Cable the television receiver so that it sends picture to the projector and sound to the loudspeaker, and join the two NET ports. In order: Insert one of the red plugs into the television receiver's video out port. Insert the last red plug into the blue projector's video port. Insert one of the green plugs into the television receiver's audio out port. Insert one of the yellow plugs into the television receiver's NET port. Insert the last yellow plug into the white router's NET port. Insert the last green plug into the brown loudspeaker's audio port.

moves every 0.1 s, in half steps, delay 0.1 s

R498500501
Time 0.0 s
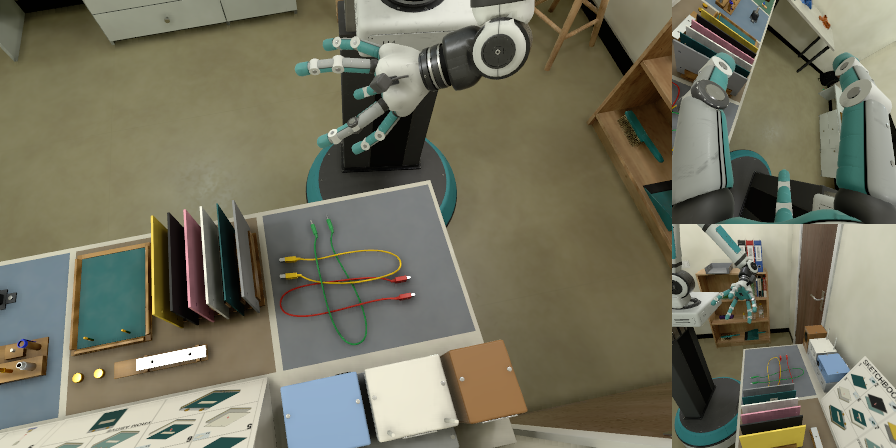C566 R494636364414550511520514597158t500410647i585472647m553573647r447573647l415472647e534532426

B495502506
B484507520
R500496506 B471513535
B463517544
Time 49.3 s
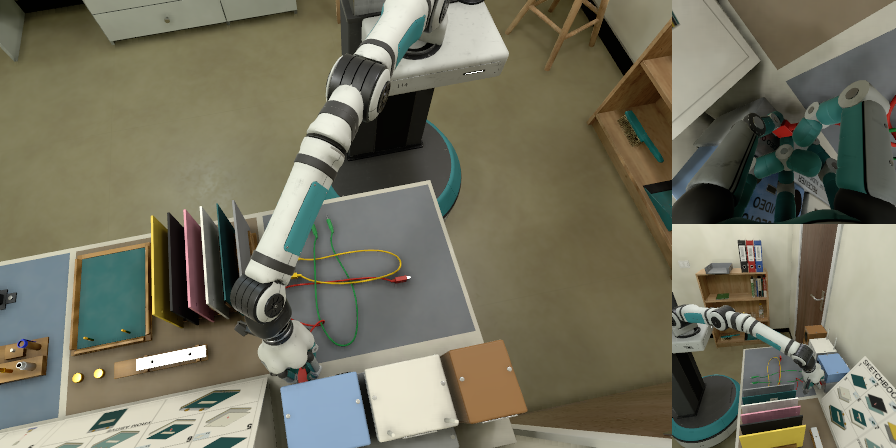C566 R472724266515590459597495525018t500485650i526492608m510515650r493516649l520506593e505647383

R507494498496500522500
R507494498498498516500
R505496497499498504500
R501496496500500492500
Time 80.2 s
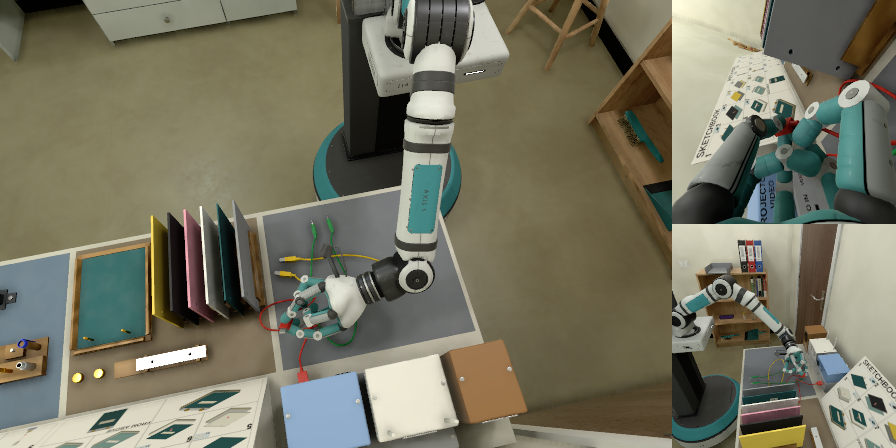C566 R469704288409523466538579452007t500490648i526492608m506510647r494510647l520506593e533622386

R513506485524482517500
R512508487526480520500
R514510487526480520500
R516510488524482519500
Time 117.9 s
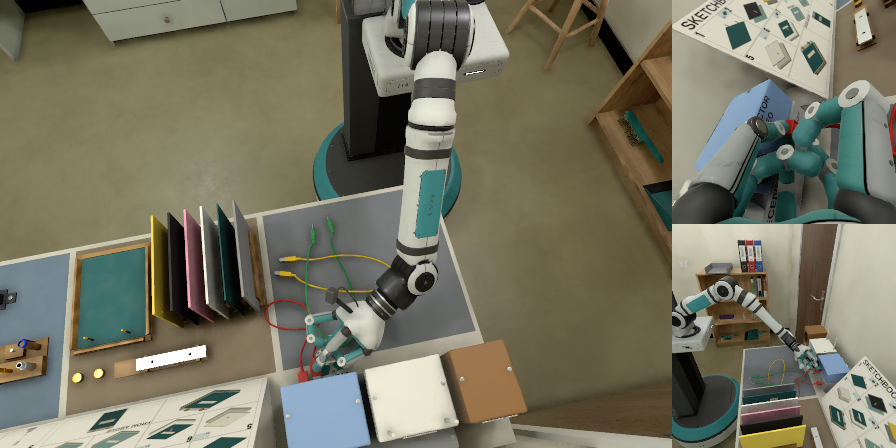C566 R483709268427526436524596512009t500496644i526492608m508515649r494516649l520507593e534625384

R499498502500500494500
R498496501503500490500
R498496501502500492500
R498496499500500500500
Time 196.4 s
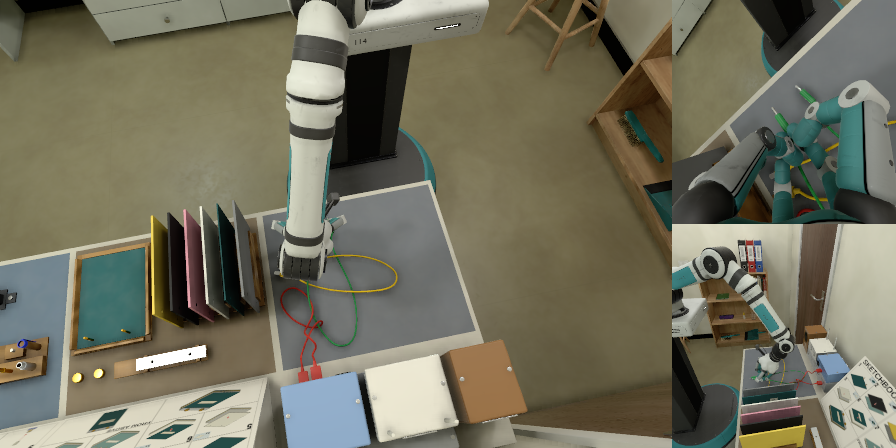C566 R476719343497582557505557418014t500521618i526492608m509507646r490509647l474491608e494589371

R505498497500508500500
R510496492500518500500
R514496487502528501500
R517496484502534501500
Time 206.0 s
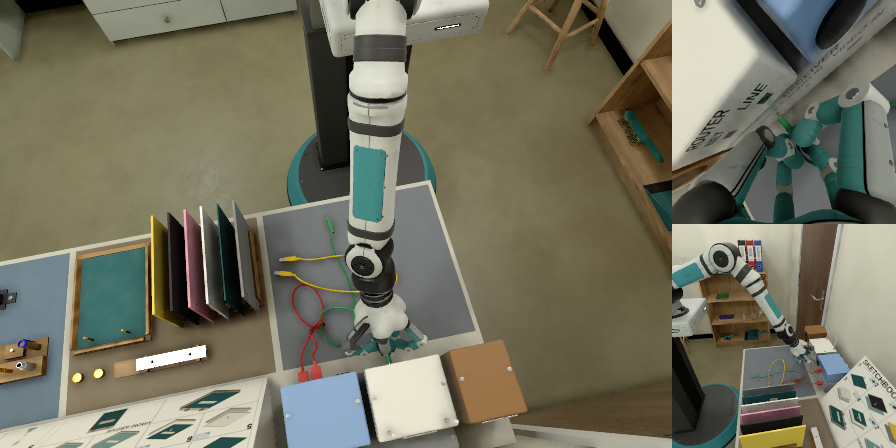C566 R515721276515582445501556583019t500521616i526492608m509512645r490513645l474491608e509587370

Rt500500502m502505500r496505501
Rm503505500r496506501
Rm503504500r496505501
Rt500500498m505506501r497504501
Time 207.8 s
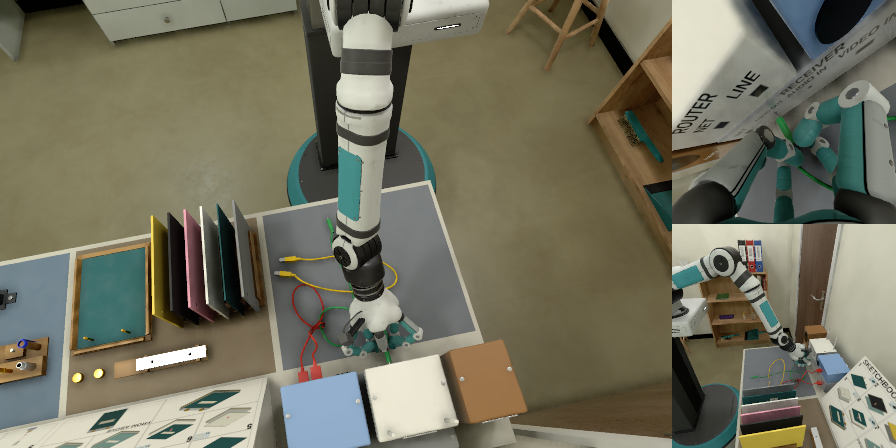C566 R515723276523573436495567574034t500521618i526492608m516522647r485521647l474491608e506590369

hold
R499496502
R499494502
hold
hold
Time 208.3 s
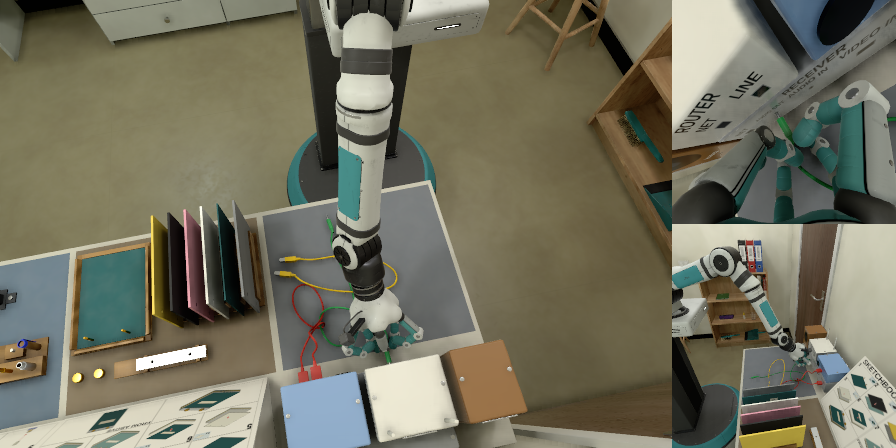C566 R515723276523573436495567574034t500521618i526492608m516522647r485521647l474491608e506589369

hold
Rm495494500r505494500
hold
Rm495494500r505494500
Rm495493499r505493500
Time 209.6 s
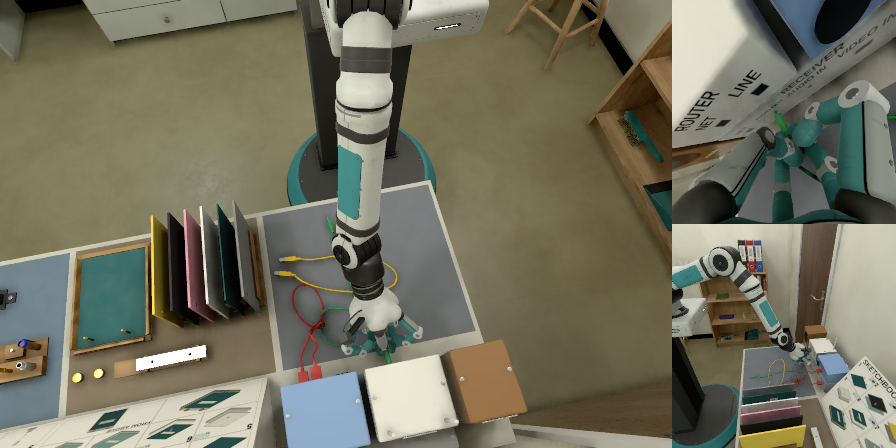C566 R515723277522574436495566575016t500521617i526492608m509509648r489509648l474491608e506589369

hold
R501498496
hold
hold
R502496494
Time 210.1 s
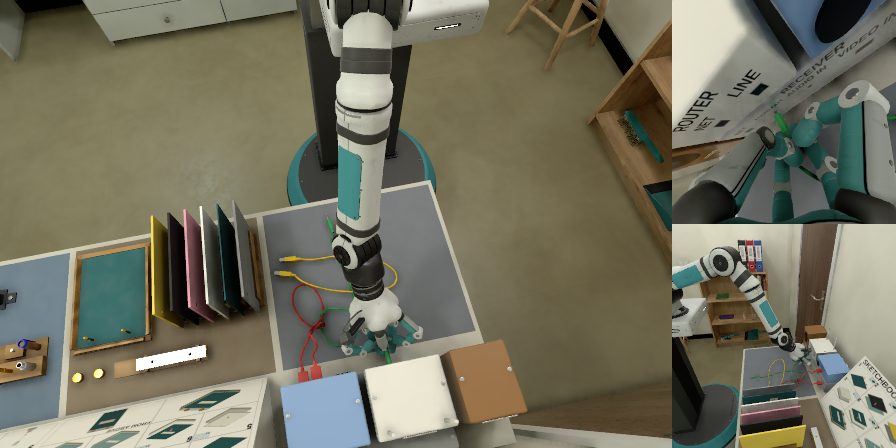C566 R515723276522574436495566575016t500521618i526492608m509509648r489509648l474491608e506590369

R502496492
hold
R502496492
hold
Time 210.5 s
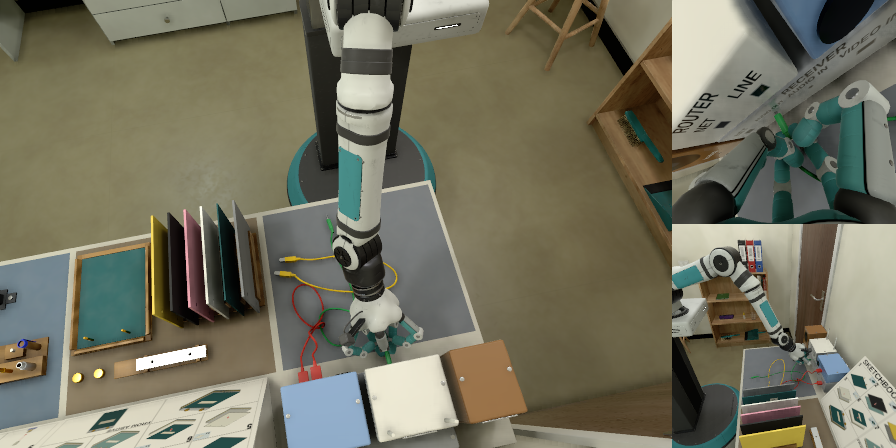C566 R515723276522574436495566575016t500521617i526492608m509509648r489509648l474491608e506590369

R500496492
R501496490
hold
hold
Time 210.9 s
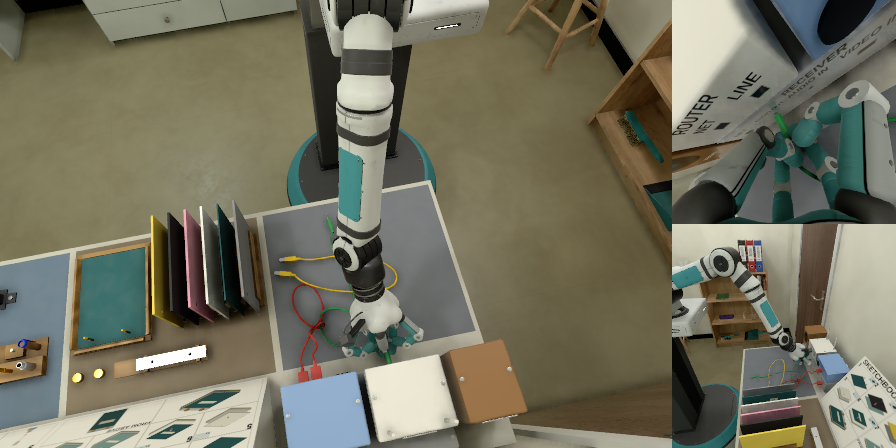C566 R515723276522574437495566575017t500521618i526492608m509509648r489510649l474491608e506590369

hold
R503494490
R501494488
R501494488
R503494490
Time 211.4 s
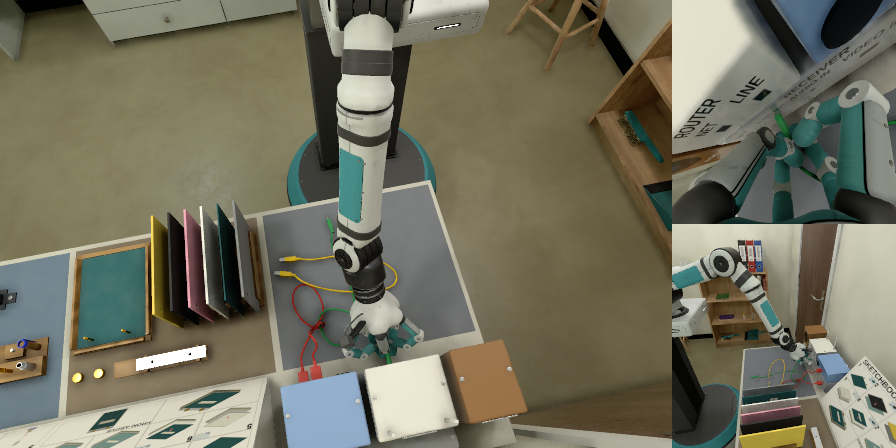C566 R515723275522574437495566575017t500521617i526492608m509510648r489510649l474491608e506590369

hold
R503494490
hold
R503494490
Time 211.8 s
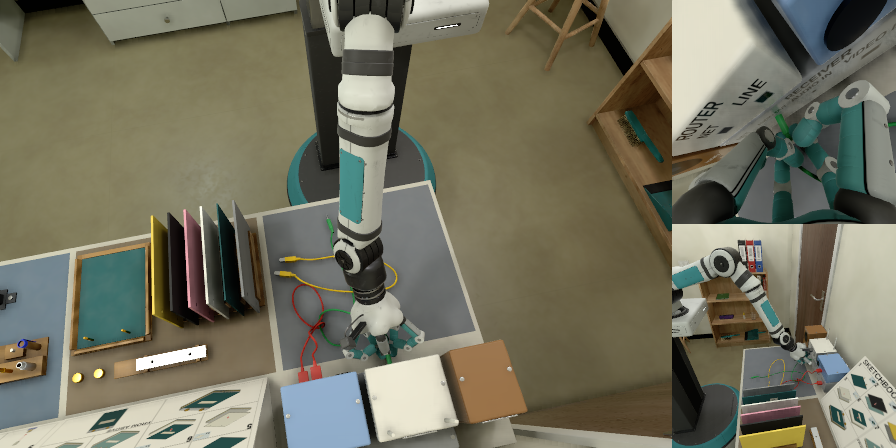C566 R516723275522574437495566575017t500521618i526492608m509510648r489510649l474491608e506590369

R503494488
hold
hold
hold
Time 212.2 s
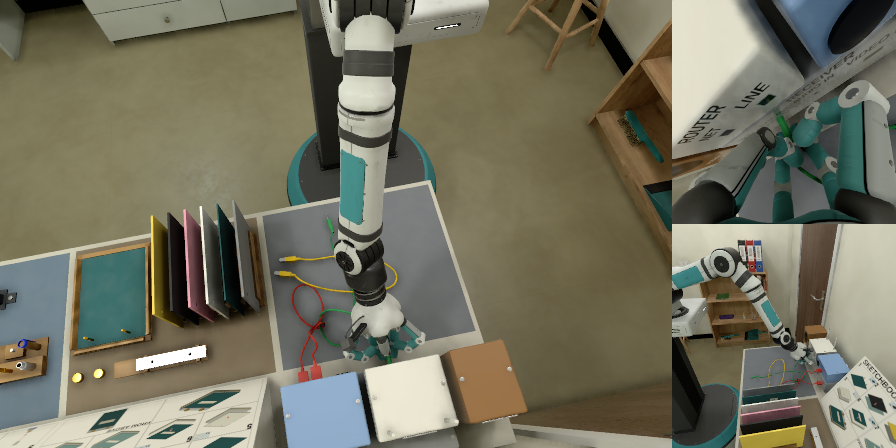C566 R516723274522574437495566575018t500521617i526492608m510510648r489511649l474491608e506591368

hold
R500496500
R499498502
R499498504
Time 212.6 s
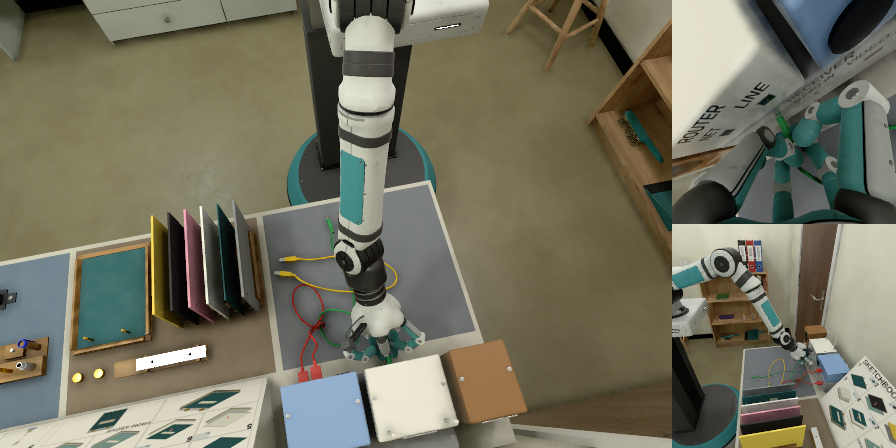C566 R516723274522574436495566575017t500521618i526492608m510510648r489510649l474491608e506591368

R499498504
hold
hold
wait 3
R498496501
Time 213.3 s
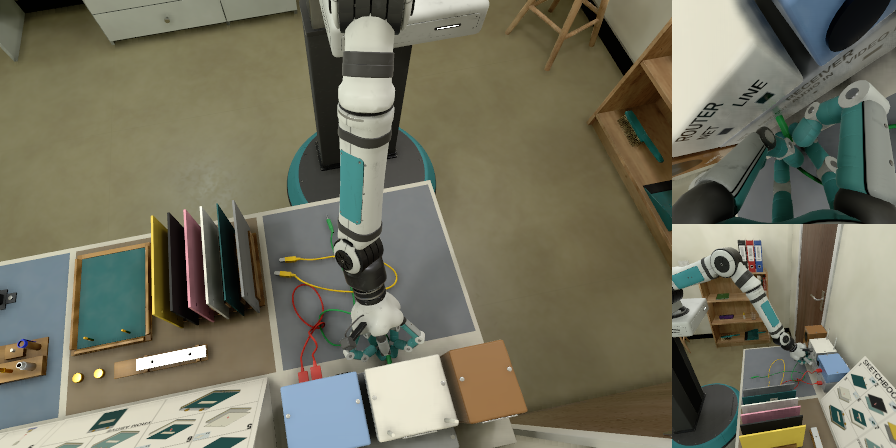C566 R516723274523573436495566575017t500521617i526492608m510509648r489509649l474491608e506591369

hold
hold
R499496502
hold
Rt500500499m505506500r495506500
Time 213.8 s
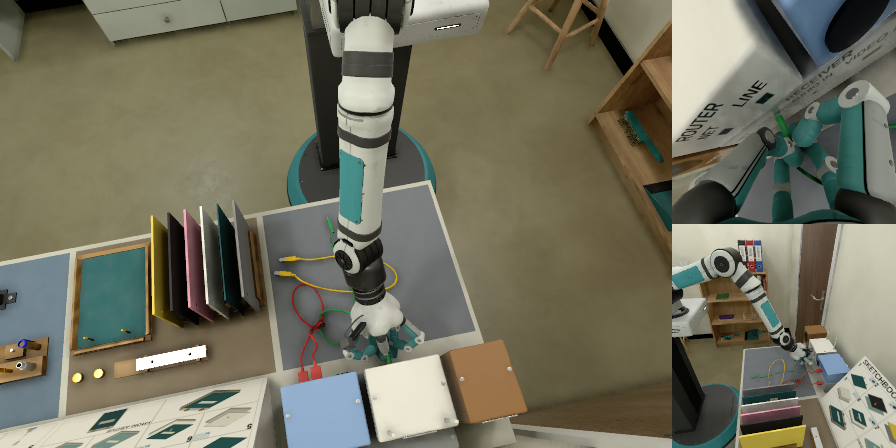C566 R516723274523573436495567575017t500521618i526492608m509509648r488509649l474491608e506590369

hold
Rm505506500r495506500
Rt500500501m504507500r496507500
Rm503507500r498508499
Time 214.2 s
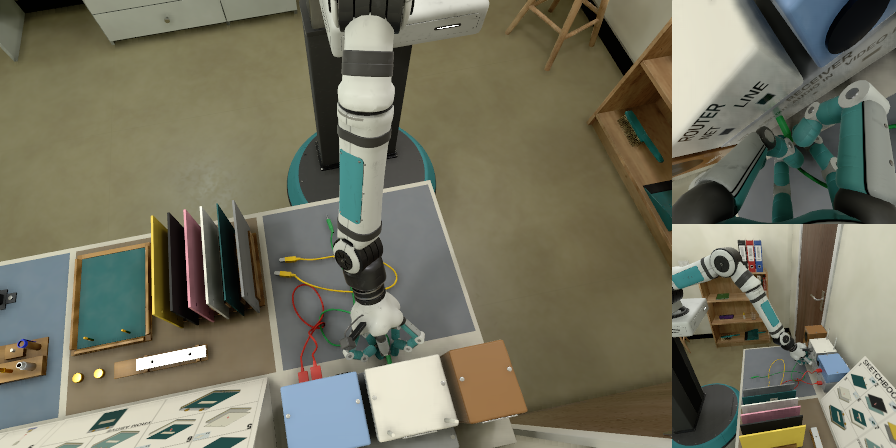C566 R516723274523573436495567574025t500521617i526492608m514514648r484514648l474491608e506590369

Rm503508499
Rr500504499
Rm501503499
hold
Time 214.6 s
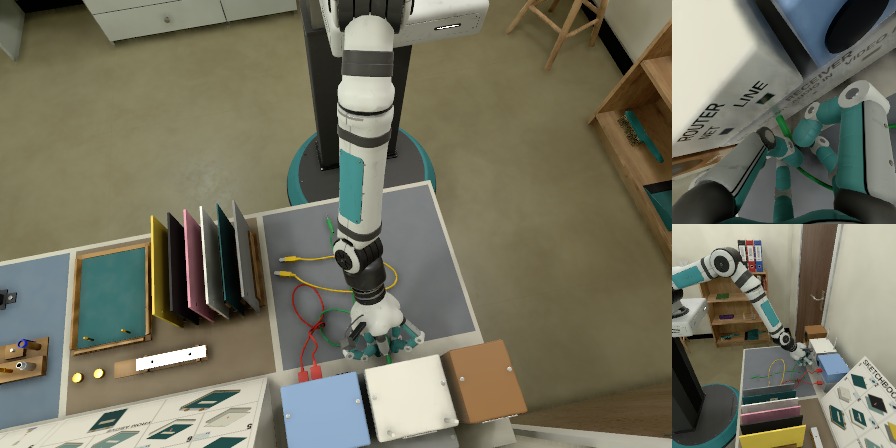C566 R516723274523573436495567574035t500521618i526492608m517522647r483522647l474491608e506590369

Rr500501500
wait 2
R497476510
R491454518
R470452535
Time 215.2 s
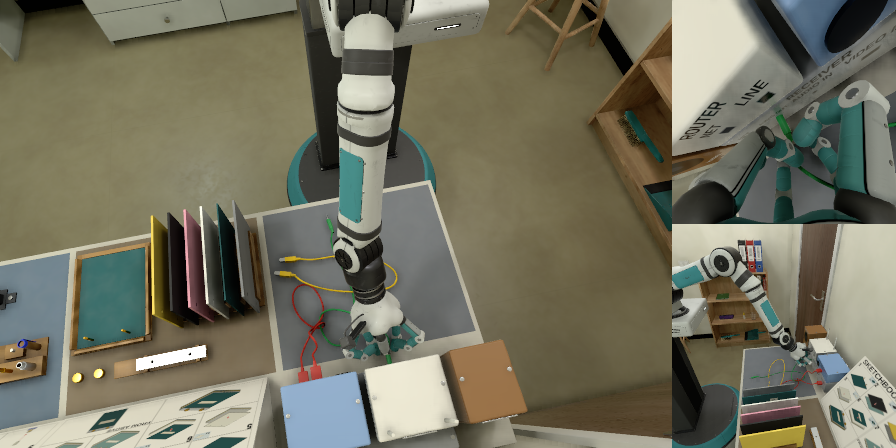C566 R516721275523573436495566575036t500521618i526492608m517522646r483523647l474491608e506589369

R448464552
R433472560
R429478563
R428482565
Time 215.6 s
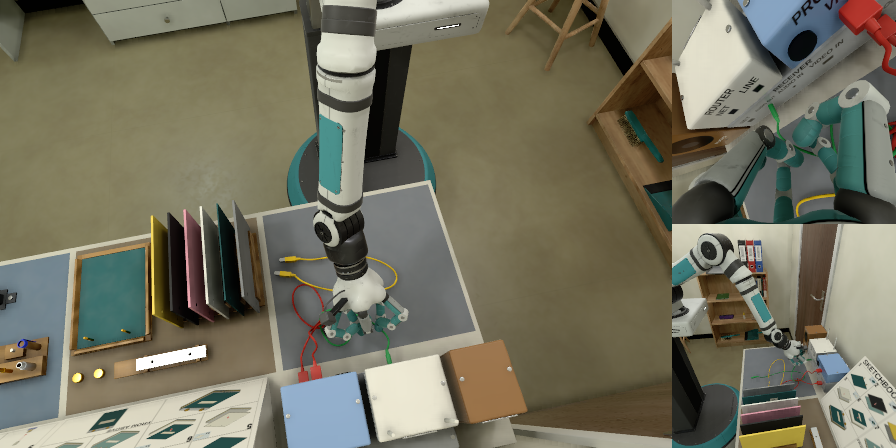C566 R503712287522573436495567574036t500521618i526492608m517522646r483523647l474491608e497576377

R431482562
R441484554
R453486543
R475492524
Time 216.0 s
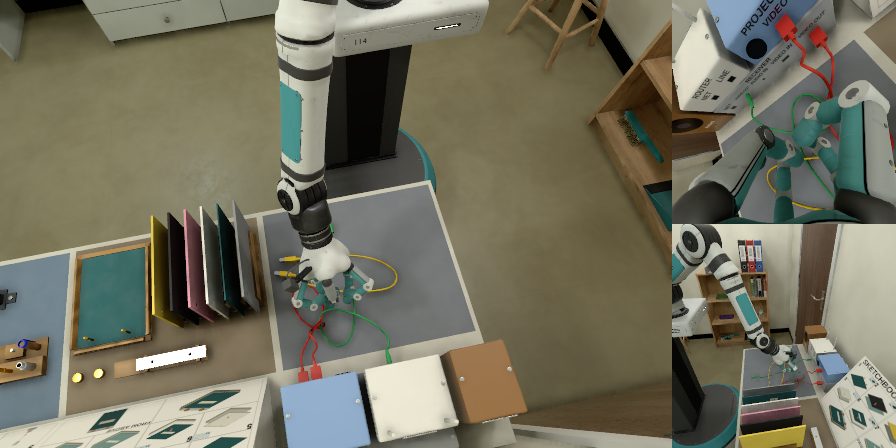C566 R490709298523573436495567574036t500521618i526492608m517522646r483523647l474491608e491572382

R492498508
hold
hold
hold
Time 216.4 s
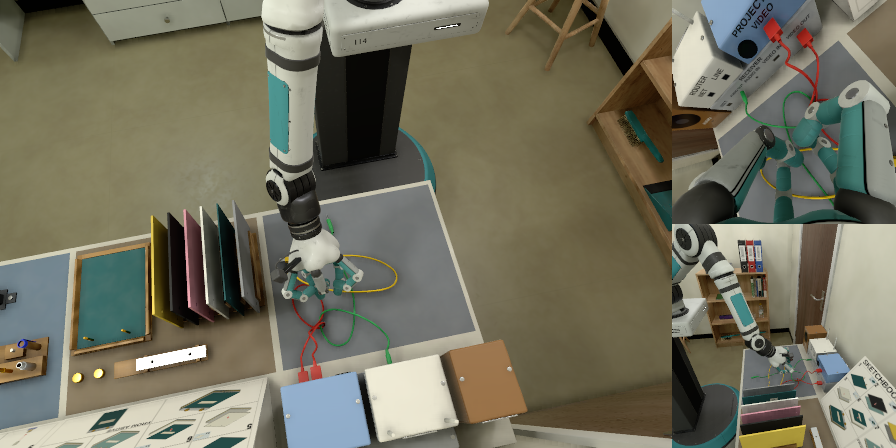C566 R487708301523573436495567574036t500521618i526492608m517522646r483523647l474491608e488571384

hold
B499503500
B498513500
B496526500
B494538501
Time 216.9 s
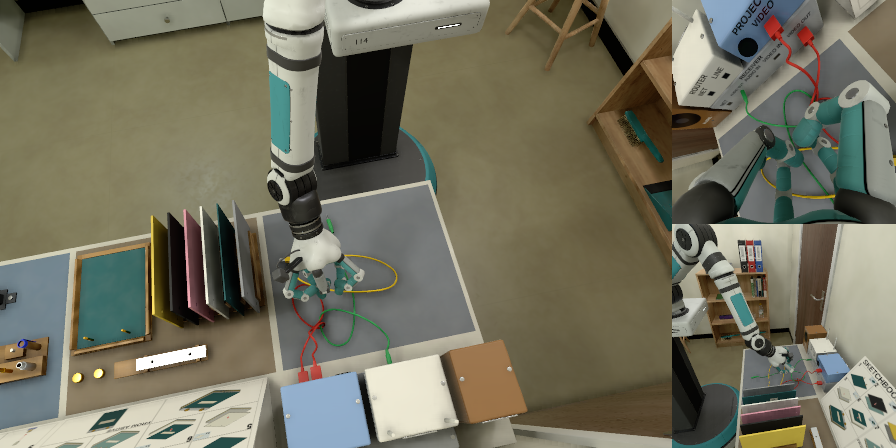C566 R489708302523573436495566575036t500521618i526492608m517522646r483523647l474491608e494571386

B493547501
B492553501
B491555501
R499498502 B491553502
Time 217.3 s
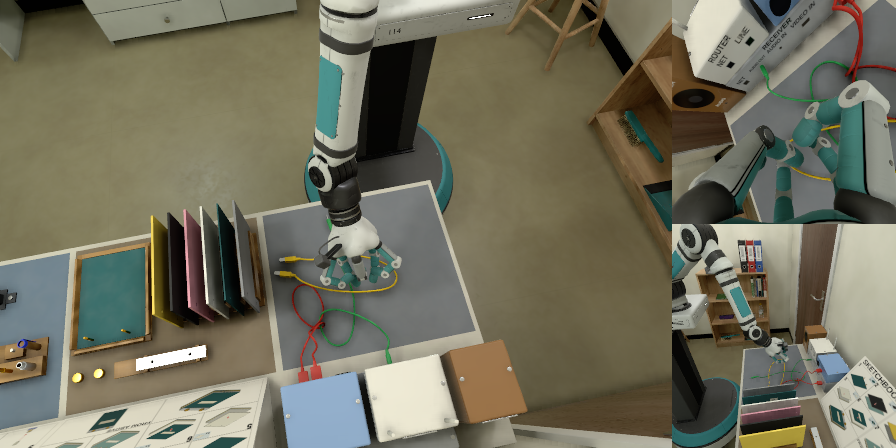C566 R512708309523573436495567575036t500521618i526492608m517522646r483523647l474491608e516571393

B493548501
B494539501
B495528501
B497516500
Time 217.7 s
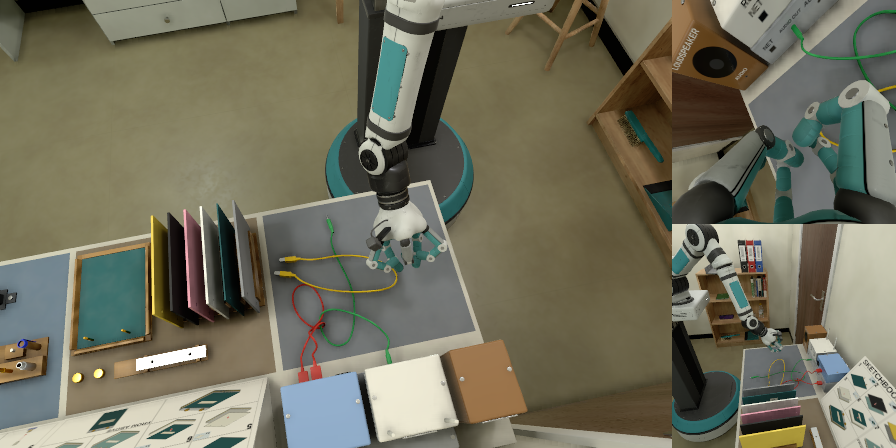C566 R532708316523573436494567574036t500521618i526492608m517522646r483523647l474491608e533571399

hold
hold
hold
hold
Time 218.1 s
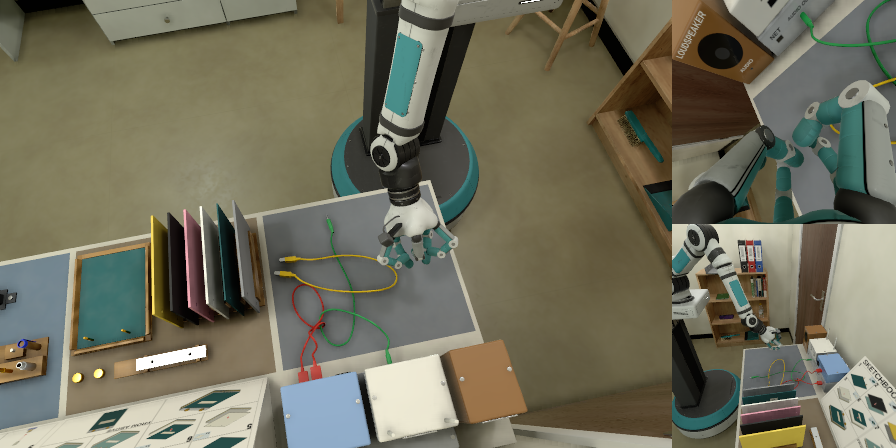C566 R533708317523573436495567575036t500521618i526492608m517522646r483523647l474491608e534571400

hold
hold
hold
hold
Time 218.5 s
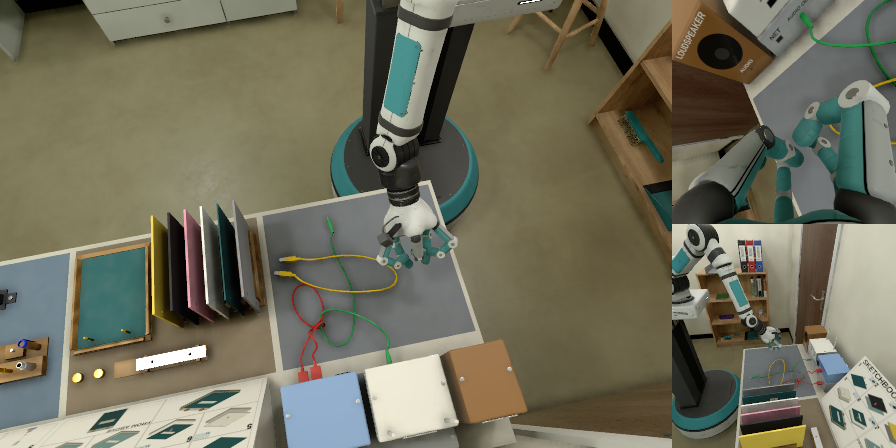C566 R533708317523573436495567574036t500521618i526492608m517522646r483523647l474491608e534571400

Rt500490519m497497482r503497481
Rt500480528m498498465r502498464
hold
Rm502504480r498504480
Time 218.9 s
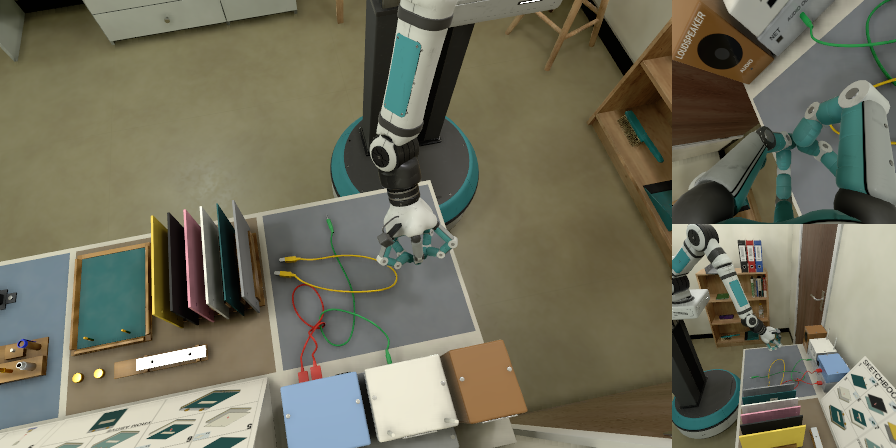C566 R533708317523573436495567574019t500508640i526492608m513518622r487518621l474491608e534571400

Rt500496503m502503493r498503493
Rm502502497r499502496
Rm501501498r499501498
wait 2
Rt500488503m495494503r504494503l507503503
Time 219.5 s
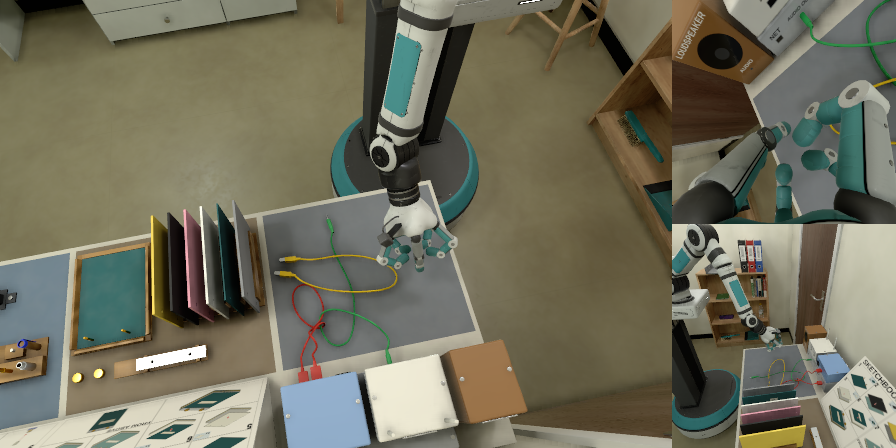C566 R533708317523573436495567574020t500500646i526492608m516522608r484522608l474491608e534571400

Rt500484505
Rt500484504m501502506r499502506l507502502
Rt500484503m504506508r496505507l508502502
Rt500483502m505506508r496506508l508502502
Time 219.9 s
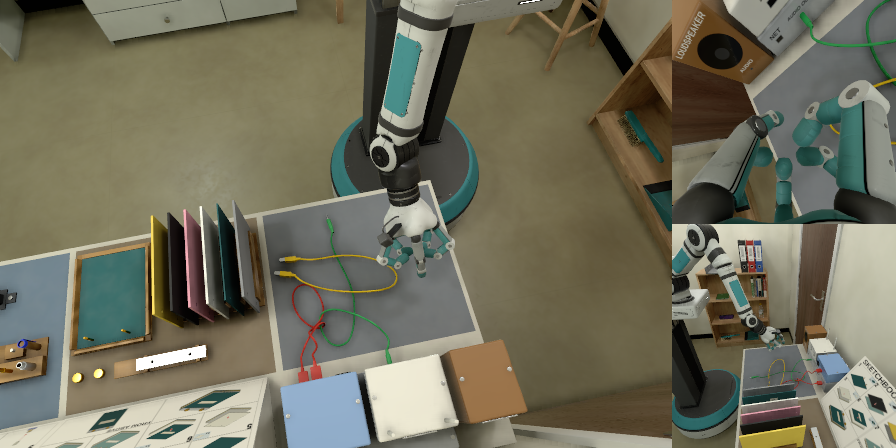C566 R533708317523573436495567574026t500484651i526492608m514519613r486519613l481494611e534571400

Rt500484501m503504507r497504506l508503501
Rt500484500m502503506r498503506l508503501
Rt500484499m502503506r498503506l508503501
Rt500484498m502503506r498502505l508502500
